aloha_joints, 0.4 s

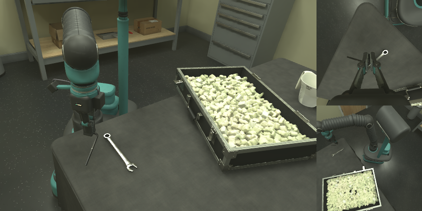R joints -25 7 81 0 92 -59, 488 201 80, 0 0 -100, -99 10 0, 4. Torso joints 132. Camera 977 429 540, -82 -6 -57, -13 99 8
[-0.440, 0.123, 1.415, -0.003, 1.604, -1.027, 0.04, 0.132]

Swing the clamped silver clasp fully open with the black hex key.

[-0.440, 0.120, 1.435, -0.002, 1.585, -1.026, 0.00, 0.148]
